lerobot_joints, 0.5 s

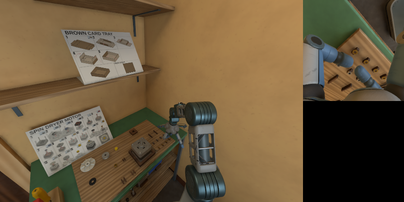R joints 60 -43 23 109 -5 43 -124, 530 -234 48, 10 4 -99, -36 93 0, 11, tips 0 -14 127, 123 0 139, 0 16 126, -123 0 139. Torso joints 584. Base. Camera 24 128 731, 80 -33 -50, -38 -93 0
{"j1.pos": 60.0, "j2.pos": -43.5, "j3.pos": 23.2, "j4.pos": 108.7, "j5.pos": -5.1, "j6.pos": 42.9, "j7.pos": -123.7, "grip.pos": 7, "thumb_x.pos": 0.0, "thumb_y.pos": -13.8, "thumb_z.pos": 126.8, "index_x.pos": 123.2, "index_y.pos": 0.0, "index_z.pos": 138.9, "middle_x.pos": 0.0, "middle_y.pos": 16.2, "middle_z.pos": 126.1, "ring_x.pos": -123.2, "ring_y.pos": 0.0, "ring_z.pos": 138.7, "t1.pos": 583.7, "forward.pos": 0.0, "left.pos": 0.0, "turn_left.pos": 0.0}

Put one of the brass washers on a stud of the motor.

{"j1.pos": 60.1, "j2.pos": -43.6, "j3.pos": 26.9, "j4.pos": 110.2, "j5.pos": -4.7, "j6.pos": 37.7, "j7.pos": -124.3, "grip.pos": 6, "thumb_x.pos": 0.0, "thumb_y.pos": -14.3, "thumb_z.pos": 127.2, "index_x.pos": 123.8, "index_y.pos": 0.0, "index_z.pos": 138.3, "middle_x.pos": 0.0, "middle_y.pos": 14.8, "middle_z.pos": 127.4, "ring_x.pos": -123.9, "ring_y.pos": 0.0, "ring_z.pos": 138.0, "t1.pos": 583.7, "forward.pos": 0.1, "left.pos": 0.0, "turn_left.pos": 0.0}
